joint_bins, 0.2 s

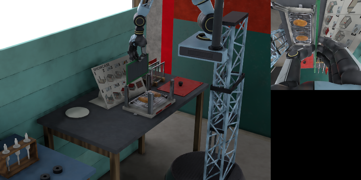R joints -35 26 -8 134 -1 17 35, 479 206 329, 7 -3 -100, 99 -10 7, 0, tips 0 -12 175, 30 11 178, 0 11 178, -30 11 178. Torso joints 793. Base. Camera -816 2552 1275, 45 -80 -40, -87 -49 0

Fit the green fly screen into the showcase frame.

128 132 128 128 128 124 128 0 128 128 128 128 128 128 128 128 128 128 128 128 128 128 128 128
